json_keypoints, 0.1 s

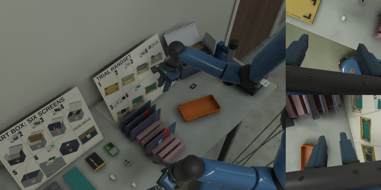R 542 -184 185, 15 18 -97, 85 -53 4, 28. L 419 292 230, 47 0 -88, -26 -96 -14, 94. Base. Camera 311 774 1390, 20 -58 -79, -94 -33 0
{"right": {"points": [523.9, -205.2, 301.8, 522.1, -171.2, 184.3, 562.4, -196.3, 186.1]}, "left": {"points": [361.8, 291.7, 335.6, 404.0, 237.4, 221.9, 433.4, 346.4, 238.0]}, "base": [0.0, 0.0, 0.000]}

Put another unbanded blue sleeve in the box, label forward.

{"right": {"points": [540.2, -148.5, 295.3, 532.6, -121.8, 176.2, 573.4, -146.0, 177.6]}, "left": {"points": [361.9, 292.0, 335.4, 404.1, 237.7, 221.7, 433.6, 346.6, 237.8]}, "base": [0.0, -0.1, 0.000]}
